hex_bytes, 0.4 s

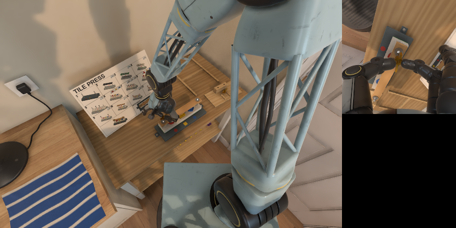R -36 705 414, -1 100 0, -86 -1 52, 10, tips 0 -19 158, 30 95 176, 0 14 160, -30 94 176. Base. Head 1 59. Camera 1646, 0 85 52, 100 0 0

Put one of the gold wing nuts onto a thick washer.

8467FD84E82880A801FFF800800800800800800800800800800800800800800800800800
